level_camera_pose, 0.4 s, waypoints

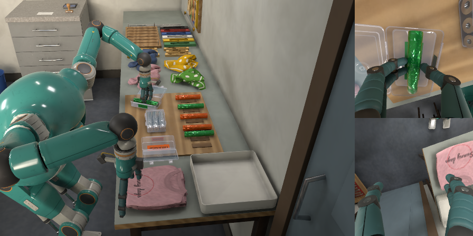R -128 712 679, 0 100 0, 14 0 99, 126, tips 0 -75 146, 12 74 147, -12 74 147. L -150 894 1525, 1 100 -2, -30 -2 -95, 26, tips 0 22 145, 12 -22 146, -12 -22 146. Base. Camera 933, 1 55 83, 100 -2 0
R468678420500600500514500599126t500500500i500500500m500500500 L463723631501600498470498405026t500500500i500500500m500500500 B500500500

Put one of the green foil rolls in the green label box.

L464716631501600498471498404028t500501500i500499500m500499500
